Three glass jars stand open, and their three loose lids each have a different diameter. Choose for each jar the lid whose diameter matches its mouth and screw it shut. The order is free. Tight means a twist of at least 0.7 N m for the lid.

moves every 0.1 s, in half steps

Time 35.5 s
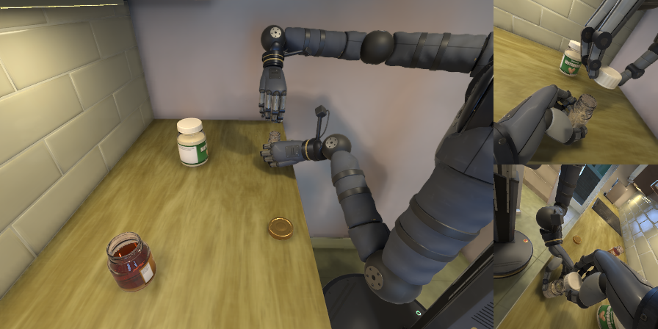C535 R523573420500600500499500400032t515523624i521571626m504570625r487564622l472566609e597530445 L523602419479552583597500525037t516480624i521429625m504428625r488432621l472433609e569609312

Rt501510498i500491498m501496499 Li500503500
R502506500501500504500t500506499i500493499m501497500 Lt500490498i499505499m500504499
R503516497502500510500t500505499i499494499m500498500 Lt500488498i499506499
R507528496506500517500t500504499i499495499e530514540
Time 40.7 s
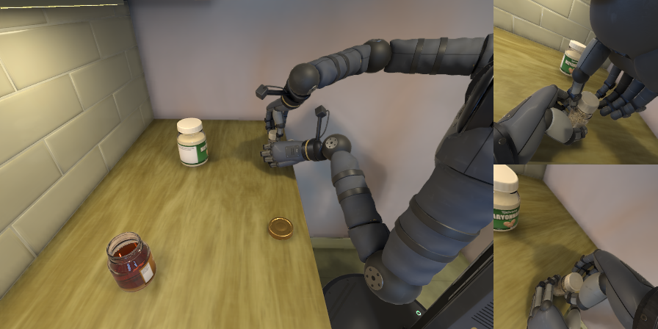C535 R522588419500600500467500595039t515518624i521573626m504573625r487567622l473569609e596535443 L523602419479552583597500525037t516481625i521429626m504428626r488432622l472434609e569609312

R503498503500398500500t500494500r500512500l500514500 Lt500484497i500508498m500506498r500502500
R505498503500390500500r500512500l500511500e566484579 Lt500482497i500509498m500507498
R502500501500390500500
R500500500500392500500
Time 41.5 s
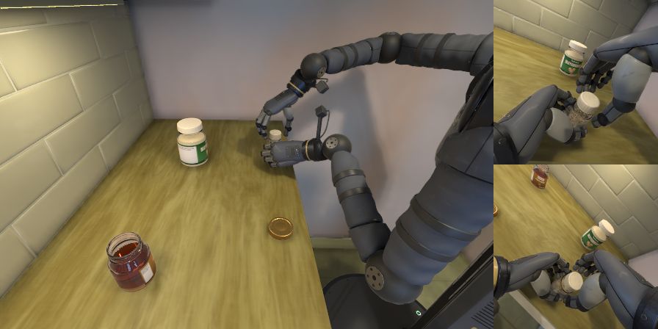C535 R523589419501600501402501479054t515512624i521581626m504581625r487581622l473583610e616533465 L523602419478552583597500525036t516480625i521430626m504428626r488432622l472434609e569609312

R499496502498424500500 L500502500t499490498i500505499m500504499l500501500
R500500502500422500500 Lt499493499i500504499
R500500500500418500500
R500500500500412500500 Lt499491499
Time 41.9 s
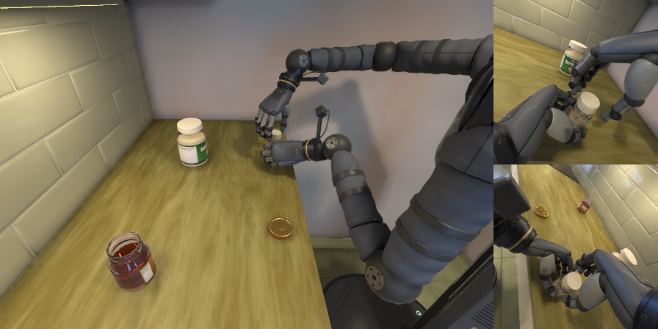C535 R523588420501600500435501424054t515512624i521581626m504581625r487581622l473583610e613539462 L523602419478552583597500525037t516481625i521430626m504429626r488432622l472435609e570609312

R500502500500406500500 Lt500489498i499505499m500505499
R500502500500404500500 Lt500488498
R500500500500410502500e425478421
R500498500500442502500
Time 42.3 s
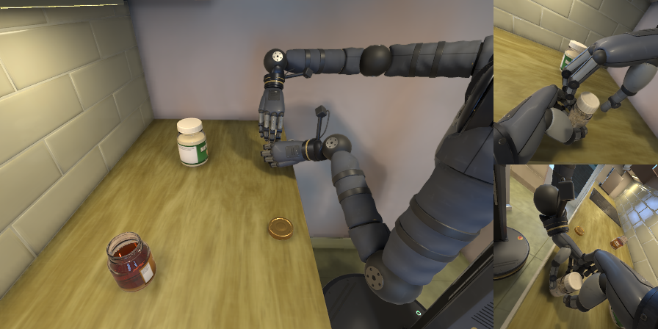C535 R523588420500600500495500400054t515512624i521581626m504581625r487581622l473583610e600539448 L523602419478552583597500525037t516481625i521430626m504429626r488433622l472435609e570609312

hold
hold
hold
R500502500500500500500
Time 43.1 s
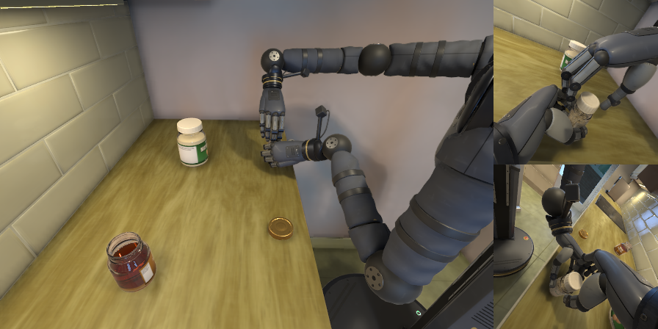C535 R523588420500600500499500400054t515512624i521581626m504581625r487581622l473583610e597538445 L523602419479552583597500525037t516481625i521430626m504429626r488433622l472435609e569609312

hold
hold
hold
hold
R500500502500498500500
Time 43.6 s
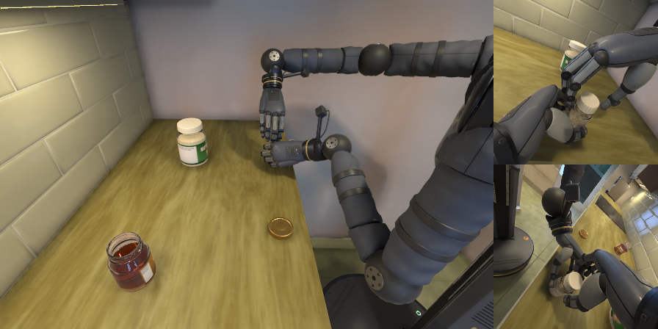C535 R523588420500600500499500400054t515512624i521581626m504581625r487581622l473583610e597538445 L523602419478552583597500525037t516481625i521430626m504429626r488433622l472435609e569609312

R500500502500496500500t500505500i500496500m500496500r500496500l500497500
R500498500500494500500t500506500i500495500m500495500r500495500l500496500
R500498500500492500500t500506500i500495500r500495500
R500500500500496500500t500504500i500495500m500495500r500495500l500496500
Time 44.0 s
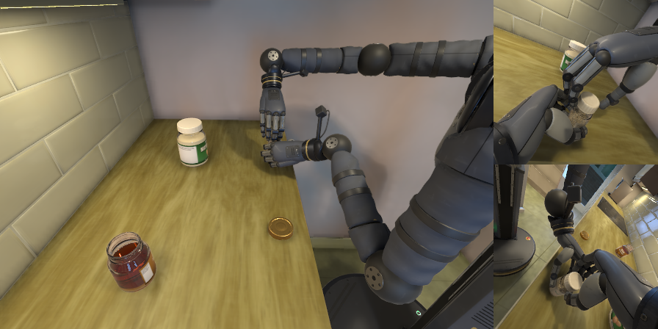C535 R523588420500600500504500400044t515517624i521576626m504577625r487577622l473580609e596538444 L523602419478552583597500525037t516481625i521430626m504429626r488433622l472435609e569609312

R500502500500502500500t500504500i500494500m500495500r500494500
R500500502500504500500t500504500i500495500m500495500r500494500l500496500
R500500502500510500500t500504500i500494500m500495500r500494500l500497500
R500500500500542500500t500504500i500499500m500495500r500494500l500496500e535504549
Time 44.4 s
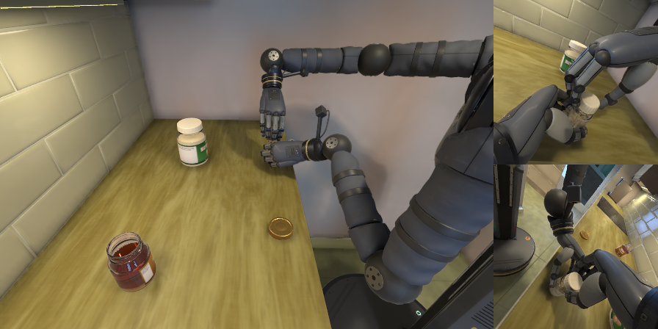C535 R523588420500600500500500400035t515521625i521571626m504571625r487570622l473576610e597538445 L523602419479552583597500525037t516481625i521430626m504429626r488433622l472435609e569609312

R500500500500576500500t500501500i500498500m501500500l500495500
R502502501500594500500t501515497i500491498m500498499l500493500
R502502501500598500500t503531490i499482495m500493497e568484568 Lt500485497i500507498
R501502498498590500500t505542482i499475492m500488496 Lt501473493i500514497m500509497r500504499
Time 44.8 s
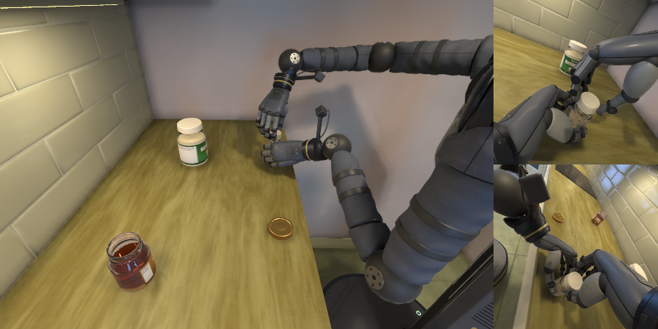C535 R524588420501600501442501419032t515524624i521571626m504571625r487566622l472569610e611538460 L523602419478552583597500525036t516481625i521430626m504429626r488432622l472435609e569609312

R499502496499580502500i499475491e537456534 Lt503459485i499521493m500513495r500506498
R500502498500574502500t505540483i499473491m501486496r500498500l500498500 Lt504454481i499524492m500515495
R500502500500572500500m501485495e510474508
R500504498498574499500e502516501
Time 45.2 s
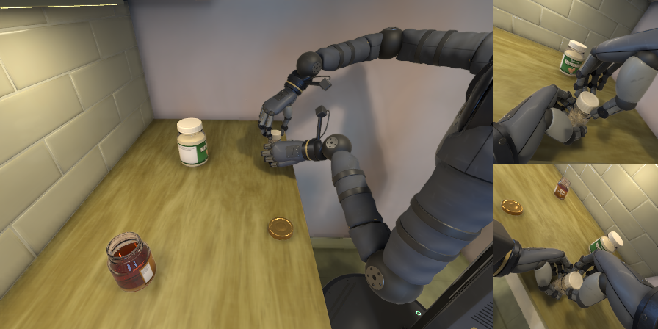C535 R524588419500600501410500456031t515526624i522571626m504571625r487565622l472567610e616530465 L523602419479552583597500525034t516479624i522430625m503429626r487433621l472435609e570608312

R498504499498580500500e494542493
R498504500500590500500
R498504500500592500500
R498504499500584500500
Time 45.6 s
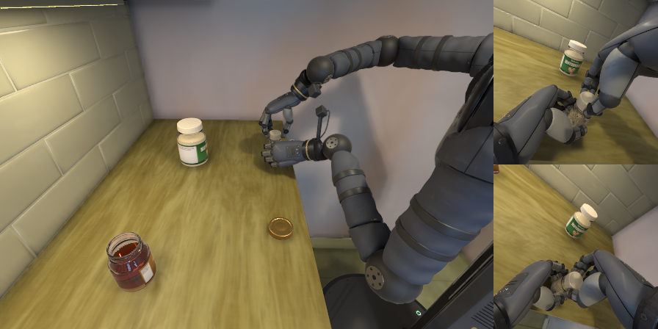C535 R523589419500600500403500523031t515525624i522571626m504571625r487564622l472566610e613535462 L523602419479552583597500525034t517479625i522430626m503429626r487433621l472435609e570609312

R498504500500576500500
R499504502500572498500
R499504502501572498500
R499504502501572498500t514539483
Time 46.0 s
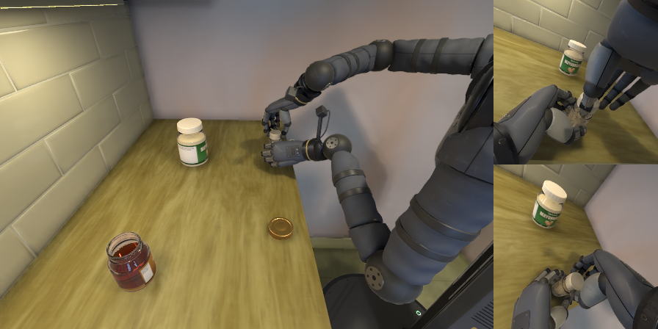C535 R523589419499600500428499569029t505526623i523568626m504572625r487564622l472566610e604537453 L523602419479552583597500524034t515479624i522430626m504429626r487432621l472435609e569609312

R500504502500572498500e456502447
R501504504500574498500t522539483i497478492m500482494e458496444
R503504503500558498500t526539483m499482494r501494498
R503504503499532496500t530540483i496481493r501492497
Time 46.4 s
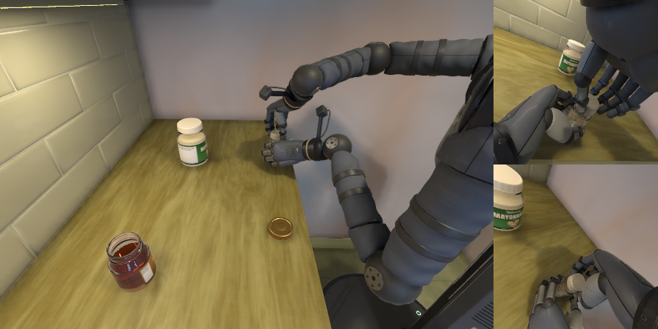C535 R522589419498600501467499594026t497527621i524564625m506572625r487564622l472566610e596537444 L524602420481552583597500523034t512478624i523431626m504428627r487430622l472435609e569608312

Rt531540482 Lt510457482m501517493
R503504503499506496500r500495498
hold
R502504501499516496500 Lt512457482r501509497
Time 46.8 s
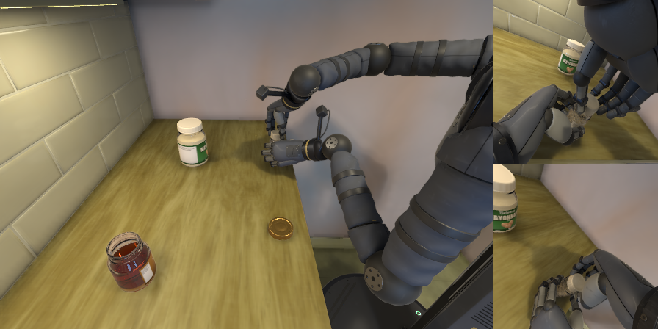C535 R522589419499600501469499595026t498527622i523564625m505572625r487563621l472566610e596537443 L524602420481552583598500522034t511478624i523431626m505428626r487430622l472435609e569608311

R502504501499532496500
R503504503497534497500
R503504503497524497500 Lt513456482r500509498
R505504503
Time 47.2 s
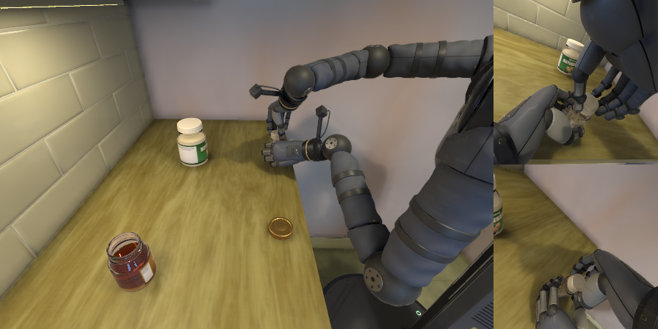C535 R522589419499600501484499599025t496527621i523563625m505571625r487563621l472566610e594538439 L524602420482552584598500522034t511479624i523432626m505428626r488429622l472435609e569608311

Lt514456481i497523491
hold
Rt518522495i498491497m499491497r500497499 Lt516456481
R503502503t500501500i500499500m500499500r500500501
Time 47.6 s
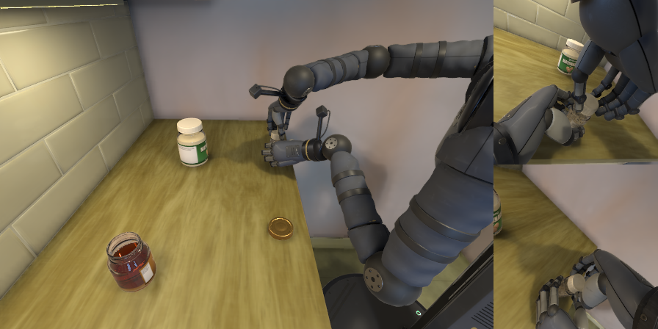C535 R522589419499600501484499599025t495527621i523563625m505571625r487563621l472566610e594538439 L524602420482552584598500521034t512479624i523432626m505428626r487429622l472435609e568608311

R503500503t501498500i500502500m500501500r500502500l500502500 Lt509476494i498512496m499509497r500505499
R504498501t504497501i500505501m500503501r500503500l500503500 Lt498499500i500499500m500499501r500499500
R504496501500504498500t505496501i500507501m500504500r500503499l500505500 Lt497500500i501497501m500497501r500496501l500498500
R504496501t509490502i500512501m500508500r500509499l500510500 L493504498t498499499i501496500m501496500r500495501l500497500
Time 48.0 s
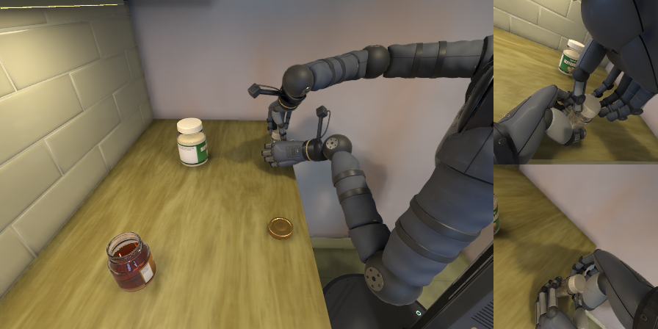C535 R523589419499600501487499599031t495523621i523564625m506575626r486568622l472569610e593538439 L524602419480552583597500524039t512483624i523431626m505428627r487430622l472434609e569609312

R500496502t513484502i499522500m499516499r500517499l500517500 Li500498500m500497500
R500496500t514484502i498527499m499517499r501519500l501515500 Lr500499500
R500490498t511491502i497517500m499510500e498490499 Lt503494500i498504499m499504499r500507499
R500480498t507497501i498504500m499501500r501505500l501503500e496476499 Lt504483498i498511498m499507498l500501500
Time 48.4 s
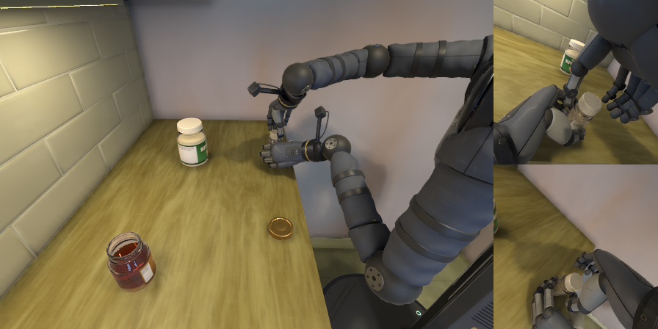C535 R523588420500600500487500599067t509508623i522588625m505591625r487586622l473586610e593537439 L523603419479552583597500525040t512482624i523428626m505425626r487427622l472432609e570609312

R500464500t504500501i499496501m499495501l500503499e499458504 Lt505472494i498517496m499510497
R502448500m500495500r500499500e499450504 Lt504466490i499519495m500509497r500504499
R502444500t502500500m500497500e499454502 Lt502470491i499517495m500508497
R502452500l499503499e500458500 Lt501475494i499514497m500507498
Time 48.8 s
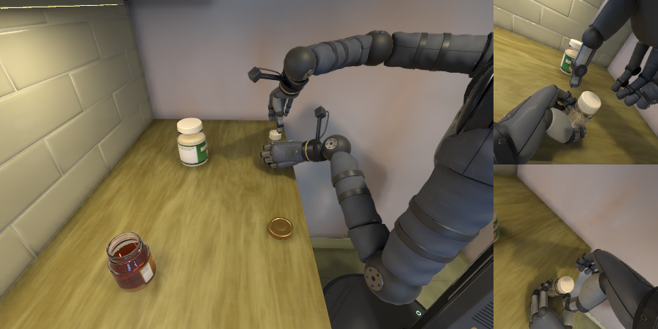C535 R523578419500600500487500599066t514506624i521587626m504587625r487588622l473586610e593528439 L523603419479552583597500525036t514480624i522429626m504428626r487432622l472433609e570609312

R500470500e500464498 Lt500480495i499512497m500506498r501503499
R500488500 Lt499485497i500510498m501505499r501502499
L500498500t499489498i500508498m501504499r501501500
Lt499491499i500506499m500503500r500501500
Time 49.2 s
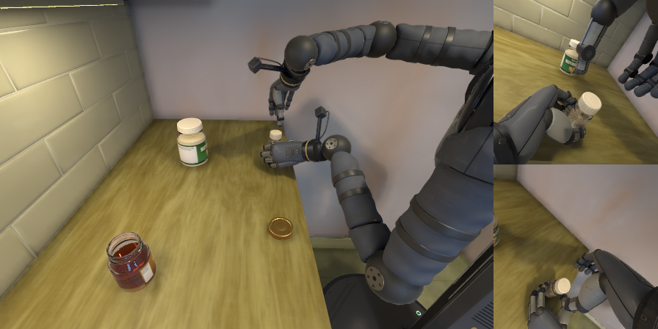C535 R523574419500600500487500599066t515506624i521587626m504587625r487587622l473587610e593523439 L523603419479552583597500525037t513481624i521429626m504428626r487431622l472433609e570609312

Lt499493499i500505499m500502499r500501500
Lt500493499i500504499
Lt500493499m500502499
R502500500500498500500 L500494500t501492499i500505499
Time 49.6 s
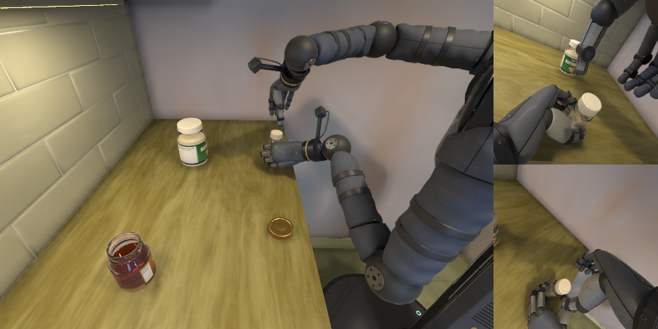C535 R523574419500600500487500599066t515506624i521587626m504587625r487587622l473587610e593524439 L523603419479552583597500525038t512482625i522430625m504428625r487431622l472433609e570609312

R505500497500490500500 L500484500t501488498i500507499m500503500
R509500496500482500500 L493472498t501485497i500508498m500504499
R514500497500474500500 L481466490500502502500
R515500494500468500500 L462468478500504502500t501487498r500502499e458490481
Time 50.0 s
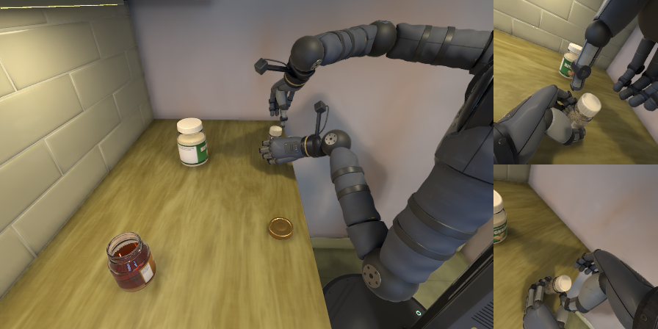C535 R524574419500600500478500598066t515506624i521587626m504587625r487587622l473587610e595523443 L522599419479552583597500525037t512481624i522430625m504428626r487431622l472433609e568608313

R515500494500464500500 L438476466500506500500i499507499e444482462
R515500492500462500500 L420486458500508500500e435474446
R517500492500462500500 L408494450500510500500e433464434
R519500491500462500500 L403498447500510500500e433456428
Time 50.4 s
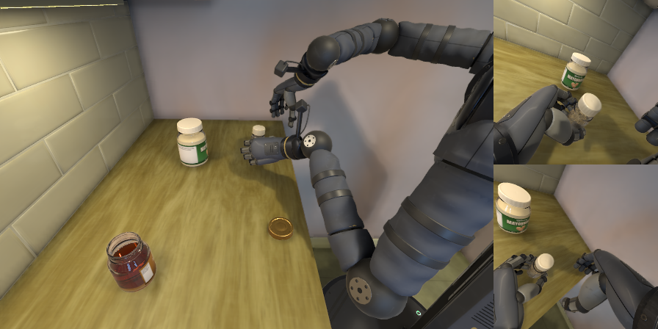C535 R528574417500600501450499586066t515506624i521587626m504587625r487587622l473587610e600522450 L505595410484552584598500519037t512481624i521430626m504428626r487431622l472433609e555603302

R519500493500462500500 L401498446500510500500t501488498m500503499r500501500e438448429
R519502493500462498500 L401498446500510500500i500506499e440442432
R517502494500462498500 L401498446500510500500t501489499e443436435
R517500494498462500500 L403500447500510500500t501490499m501503500e447434443
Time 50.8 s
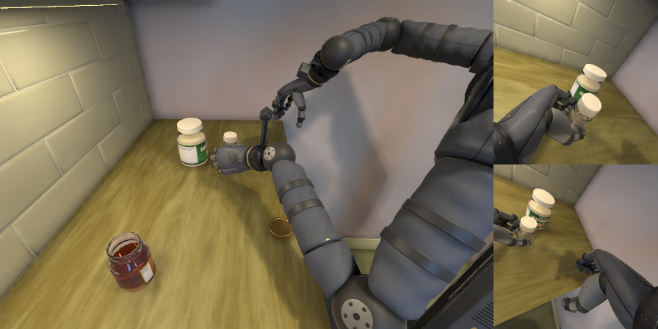C535 R531574416500600501427500569066t515506624i521587626m504587625r487587622l473587610e606522456 L484595399491552585599500511037t511481624i522430626m504428626r487430622l472433609e541591288

R519500493498462500500 L405502449500508500500e451432452
R519500493500462500500 L419508456500506500500t501491499i500505499m500502500
R519500493500462500500 L438516466500506500500t502493499i500504499r500501500
R517500492498462500500 L459526477t503494499i499503499
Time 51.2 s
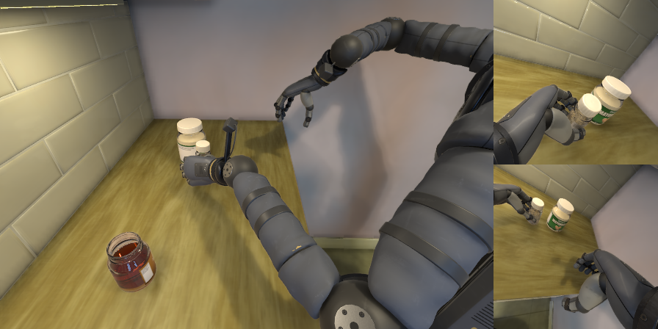C535 R535574414500600501411500545066t515506624i521587626m504587625r487587622l473587610e613522462 L467597389496552586600500505038t511482625i522430626m504428626r487430622l472433609e533578280

R517500494498462500500e533500525 L479528489t503495499
R519502493500462500500 L495526497m500501499r501502499
R519500493500462500500 L500518500t502491499i500506499m500502499
R519500493500462500500 L502510500500502502500t501495500i500503500m500501500r500501500
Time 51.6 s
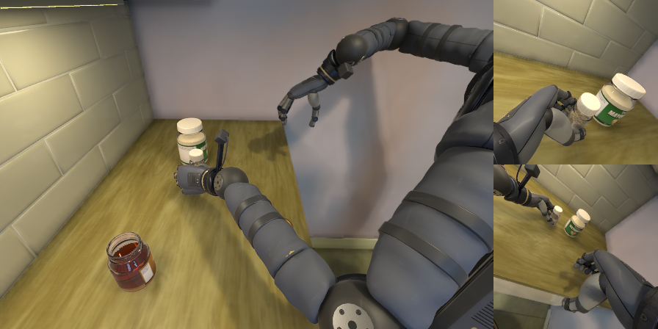C535 R539575413500600500402500518066t515506624i521587626m504587625r487587622l473587610e619523467 L464603388496552586600500505038t513482624i521430625m504428626r487432621l472433609e533579280

R517500494500462500500 Lt499500500i500499500m500500501r499499501
R519502493500462500500 Lt499502500i500498500m500498500r499498501l500498500
R517500494498462500500 Lt499503500i500497500m500497500r500496500l500497500
R517500494498462500500 L500500500498498499500t500504500i500497500m500496500r500495500l500495500
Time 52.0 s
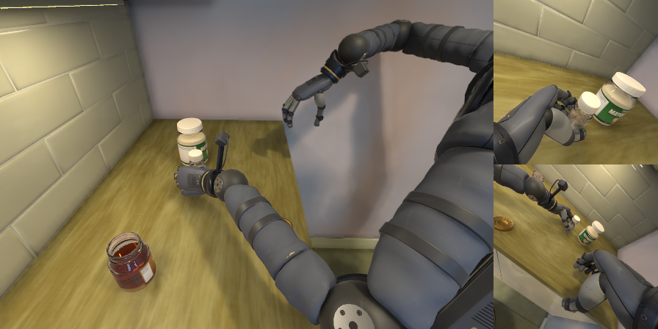C535 R542575411500600501400500493066t515506624i521587626m504587625r487587622l473587610e625525471 L464603388497551586600501504041t513483624i521428626m504426626r487430622l472432609e533579280

R517500494500462500500e519500510 Lt501507500i500492500m500491500r500488499l500488500
R519502491500462498500e516496508 L500500500500500500500t502514500i500484500m500485499r500482500l500481500
R517500494500462500500 Lt502510500r501485500l501484499
R517502494500462500500 Lm500493499
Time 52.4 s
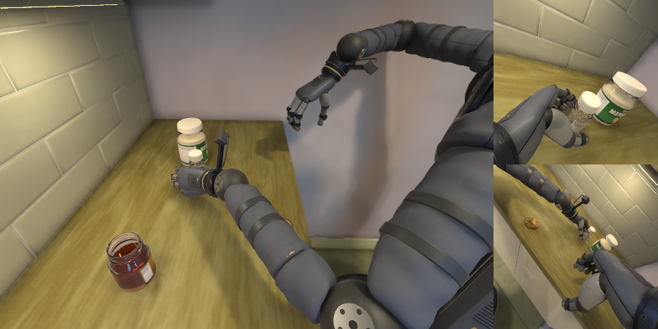C535 R546575410500600500407500462066t515506624i521587626m504587625r487587622l473587610e629525473 L464603388496552585600500504068t514495625i521413626m504412626r487412622l472412610e533579280

R517500494500460500500 Ll501496499
R517500494500462500500
R515500494500466500500
R513502495500470500500
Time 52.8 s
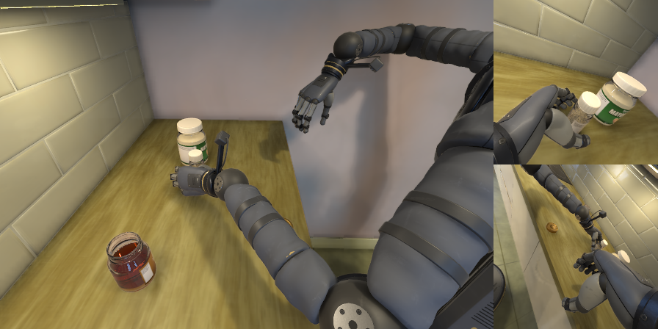C535 R550575408500600500421500438066t515506624i521587626m504587625r487587622l473587610e630527473 L464603388496552585600500504071t515497624i521410626m504410625r488410622l473410609e533579280

R509500496500478500500
R505500497500486500500
hold
hold
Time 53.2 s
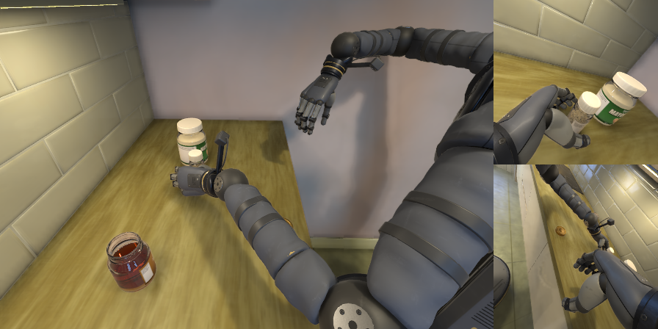C535 R551575408500600500429500430066t515506624i521587626m504587625r487587622l473587610e630529473 L464603388496552585600500504071t515497624i521410626m504410625r488410622l473410609e533579280

hold
L502490491
L503480479
L502468465
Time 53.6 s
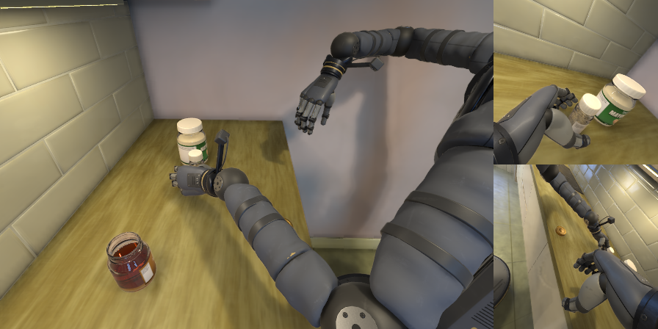C535 R551575408500600500429500430066t515506624i521587626m504587625r487587622l473587610e630529473 L464602387496552585600500504071t515497624i521410626m504410625r488410622l473410609e533577277

L503460452t500504500i500495500m500495500r500495500l499494498
L503452446497506503500
L505448445493510506500
L507450451492514508500
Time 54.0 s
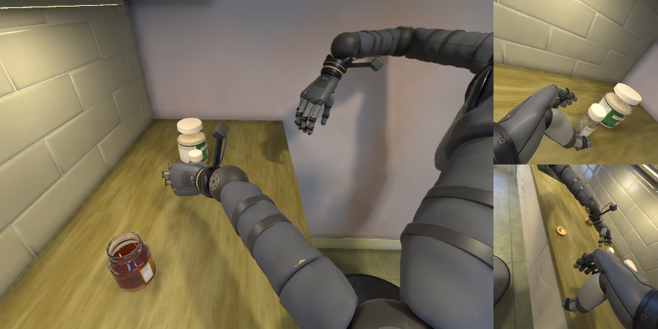C535 R551575408500600500429500430066t515506624i521587626m504587625r487587622l473587610e630529473 L465591375498554584600502501080t515501624i521406626m504406625r488405622l472405607e532562266

L508456457490518509500
L508460463488518509500e493402469
L507462470488518509500e501426477
L508466471490518509500e509450479
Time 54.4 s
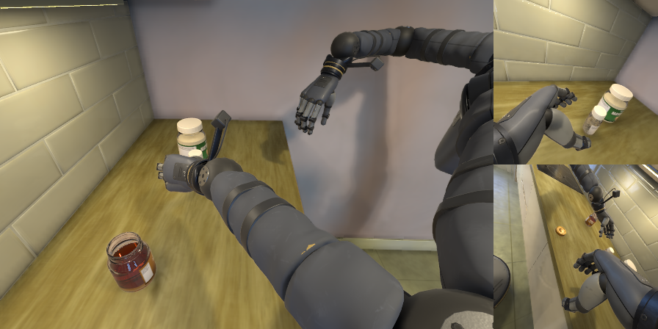C535 R551575408500600500429500430066t515506624i521587626m504587625r487587622l473587610e630529473 L466583366505561579599509488080t514501624i521406626m504405625r488405622l472404607e531543258

L508466471490518509500e516470480
L506462466488518509500e522490480
L507456461486520512500e530512478
L512452458485524514500e531534484
